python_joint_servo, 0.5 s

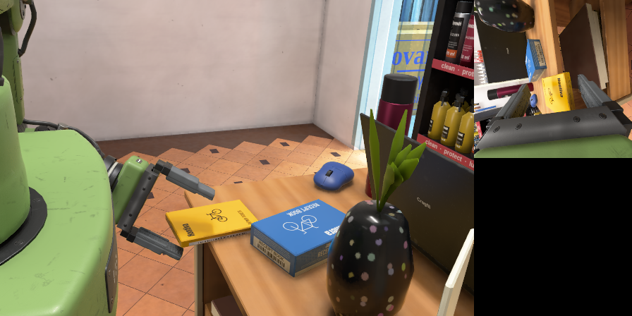R joints -90 91 5 89 67 19 -4, 251 286 689, 84 -33 -44, -48 -5 -88, 94. Torso joints 168. Camera 135 -288 1043, 28 88 -39, 96 -29 3
arm.servo_j([-1.572, 1.582, 0.087, 1.552, 1.177, 0.336, -0.062])
arm.gripper.move(0.094)
torso.move(0.168)

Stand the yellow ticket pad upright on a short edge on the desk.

arm.servo_j([-1.536, 1.537, 0.073, 1.606, 1.164, 0.305, -0.070])
arm.gripper.move(0.054)
